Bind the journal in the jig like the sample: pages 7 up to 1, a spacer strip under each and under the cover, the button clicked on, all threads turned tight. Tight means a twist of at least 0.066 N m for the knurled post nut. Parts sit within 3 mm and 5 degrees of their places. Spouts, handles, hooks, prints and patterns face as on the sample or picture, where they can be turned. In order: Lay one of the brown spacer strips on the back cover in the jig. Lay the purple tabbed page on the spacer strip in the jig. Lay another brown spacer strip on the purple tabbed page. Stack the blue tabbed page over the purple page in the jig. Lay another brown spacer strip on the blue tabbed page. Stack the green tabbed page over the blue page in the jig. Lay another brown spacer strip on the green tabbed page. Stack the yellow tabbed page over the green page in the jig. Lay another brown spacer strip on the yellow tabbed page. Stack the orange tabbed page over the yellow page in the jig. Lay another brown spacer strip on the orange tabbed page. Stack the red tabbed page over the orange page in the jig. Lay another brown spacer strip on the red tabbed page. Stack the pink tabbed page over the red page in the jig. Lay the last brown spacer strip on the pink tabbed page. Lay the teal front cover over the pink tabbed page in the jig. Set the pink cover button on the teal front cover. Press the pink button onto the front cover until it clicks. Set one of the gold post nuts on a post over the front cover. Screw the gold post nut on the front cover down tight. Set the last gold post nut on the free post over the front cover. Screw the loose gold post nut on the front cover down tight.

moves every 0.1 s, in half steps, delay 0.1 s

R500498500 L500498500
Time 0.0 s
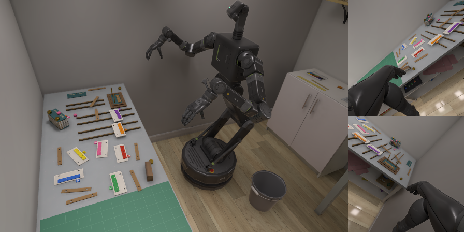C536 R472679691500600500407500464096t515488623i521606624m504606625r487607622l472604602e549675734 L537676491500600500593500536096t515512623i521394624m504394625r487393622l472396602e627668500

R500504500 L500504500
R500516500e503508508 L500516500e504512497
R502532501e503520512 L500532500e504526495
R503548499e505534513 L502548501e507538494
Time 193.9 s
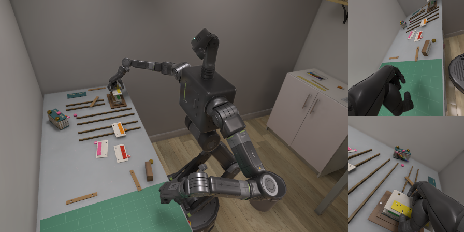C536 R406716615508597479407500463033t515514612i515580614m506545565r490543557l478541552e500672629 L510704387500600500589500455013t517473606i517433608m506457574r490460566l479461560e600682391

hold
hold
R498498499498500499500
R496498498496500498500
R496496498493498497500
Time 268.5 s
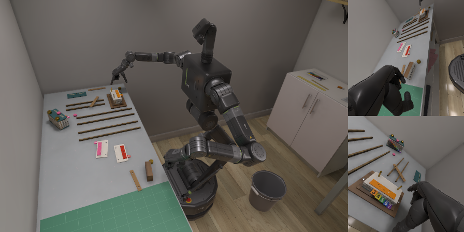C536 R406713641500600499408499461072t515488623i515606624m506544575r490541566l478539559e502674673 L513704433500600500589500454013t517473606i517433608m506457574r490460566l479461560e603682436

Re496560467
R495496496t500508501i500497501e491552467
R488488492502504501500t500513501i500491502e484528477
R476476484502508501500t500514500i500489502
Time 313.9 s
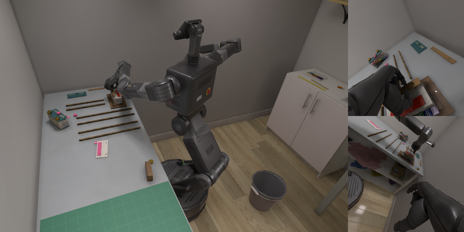C536 R525704668500600500402500478059t515496624i515597625m506543574r490540566l478539559e616630651 L396720623496600508593500538006t518469606i518438608m506456569r490459561l479460555e439673551

L503502499
L504500500e499494502
L503500499e496490500
L499500497e496490500
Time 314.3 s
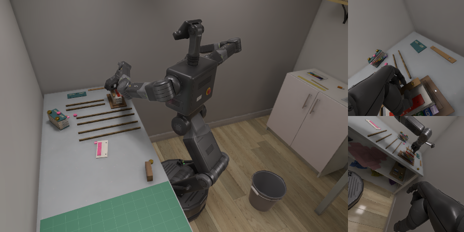C536 R525704668500600500402500478059t515496624i515597625m506543574r490540566l478539559e616630651 L397721623496600508593500538006t518469606i518438608m506456569r490459561l479460555e439672551

L497502496e498496499
L497502496
L499502497
hold
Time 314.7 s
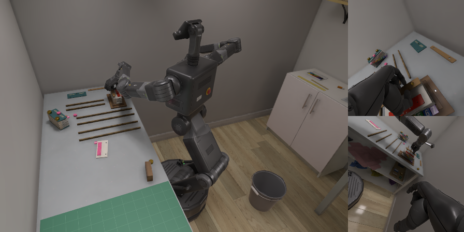C536 R525704668500600500402500478059t515496624i515597625m506543574r490540566l478539559e616630651 L396721623496600508593500538006t518469606i518438608m506456569r490459561l479460555e439672551

hold
hold
L502500496
L502502496502500501500
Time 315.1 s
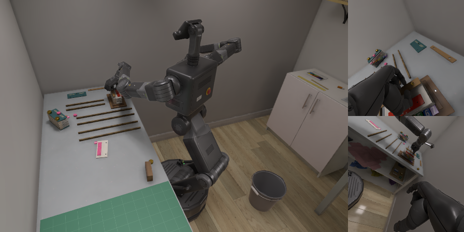C536 R525704668500600500402500478059t515496624i515597625m506543574r490540566l478539559e616630651 L396721623496600508593500538006t518469606i518438608m506456569r490459561l479460555e439672551

L500508496
L500514496
L500516496
L501512498t499500500
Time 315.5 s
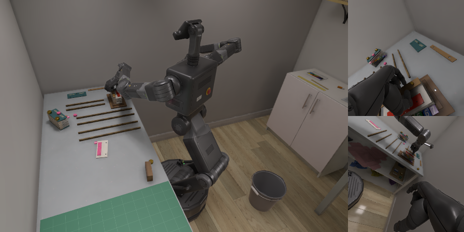C536 R525704668500600500402500478059t515496624i515597625m506543574r490540566l478539559e616630651 L396724623496600509593500538006t518469606i518438608m506456569r490459561l479460555e439674550

Li500501500
L499500497t500501500i500499500
L499500497i500498500
Lt501502500i500497500
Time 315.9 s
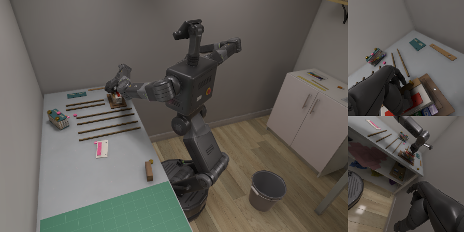C536 R525704668500600500402500478059t515496624i515597625m506543574r490540566l478539559e616630651 L396725623496600509593500538007t517469606i518438608m506456569r490459561l479460555e439674550

Lt500503501i499497500
Lt500504501i499497500
Lt500504500i500498500
hold
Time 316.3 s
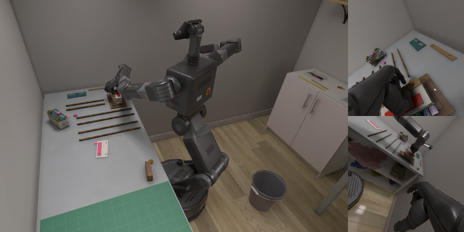C536 R525704668500600500402500478059t515496624i515597625m506543574r490540566l478539559e616630651 L396725623496600509593500538011t518471606i517434608m506457569r490459561l479460555e439674550

Lt500503501
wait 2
L501490498
L501480498
L499460497m500500501r500500501l500500501
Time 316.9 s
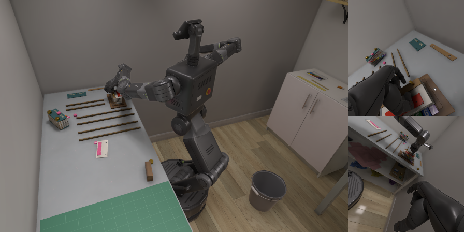C536 R525704668500600500402500478059t515496624i515597625m506543574r490540566l478539559e616630651 L397724623496600509593500538014t518474607i518434608m506457569r490459561l479460555e439674550

L500442496500502500500t499502500i499496500m500500503r500500502l500500502
L501438489500508500500t499507501i499491500m500500504r500501503l500501503
L501446479500514500500t498512503i498486503m500500504r500501503l501501503
L501466461500526500500t498512505i498488505r500500502
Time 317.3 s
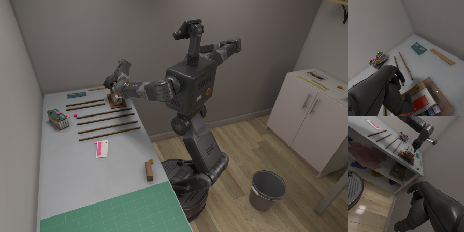C536 R525704668500600500402500478059t515496624i515597625m506543574r490540566l478539559e616630651 L397713621496600509594500533026t517481608i516425609m506457572r490460564l478460558e435671547

L502484444500540500500r500500502e450514410
L505500425498554499500m500500501l500500501
L507500415498564499500
L510500409497568501500
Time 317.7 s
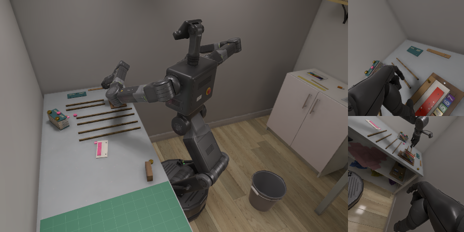C536 R525704668500600500402500478059t515496624i515597625m506543574r490540566l478539559e616630651 L397711608499600509600501499037t515489612i515418613m506457574r490460566l479461559e425675524

L510496409497568501500
L508498409497568501500e480486355
L508498409498568499500
L508498409500570500500
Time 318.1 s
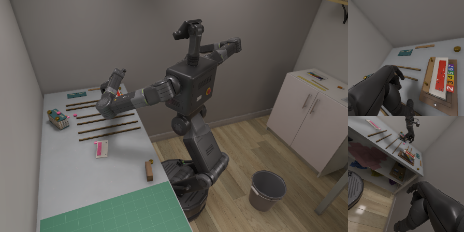C536 R525704668500600500402500478059t515496624i515597625m506543574r490540566l478539559e616630651 L399711589502600506588502453037t515489612i515418613m506457574r490460566l479461560e420673495

L507500410500568500500
L505498410500568500500
L505500410498568499500
L505498410499570502500
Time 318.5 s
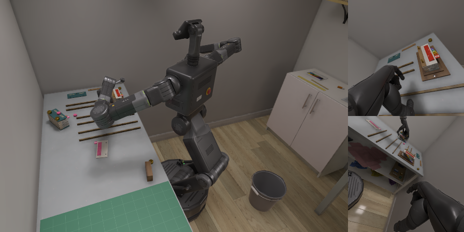C536 R525704668500600500402500478059t515496624i515597625m506543574r490540566l478539559e616630651 L401711571504600504556501417037t515489612i515418613m506457574r490460566l479461560e423666471

L506500412499568502500
L505500410500568500500
L505498411500568500500
L505498411502568501500
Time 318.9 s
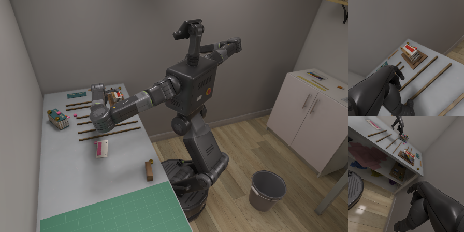C536 R525704668500600500402500478059t515496624i515597625m506543574r490540566l478539559e616630651 L403711553504600502512502401037t515489612i515418613m506457574r490460566l479461560e429658456

L507500410502570501500
L507500410502570501500
L507500410500572500500
L507500410500570500500
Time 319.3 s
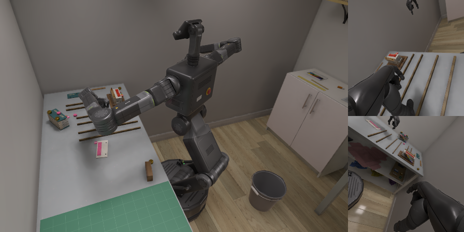C536 R525704668500600500402500478059t515496624i515597625m506543574r490540566l478539559e616630651 L404711535503600502465503406037t515489612i515418613m506457574r490460566l479461560e433654449

L507502410500570500500
L507504410500570500500
L507510410500570500500
L508524409500570500500
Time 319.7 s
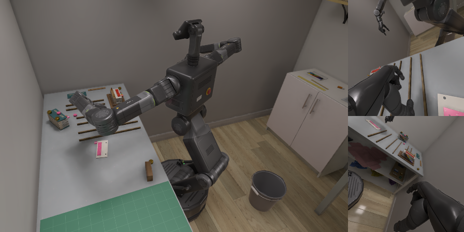C536 R525704668500600500402500478059t515496624i515597625m506543574r490540566l478539559e616630651 L406712517502600502425503433037t515489612i515418613m506457574r490460566l479461560e434653447

L506540412500568500500
L507554421498562499500
L504560436498550499500
L503552457498534499500
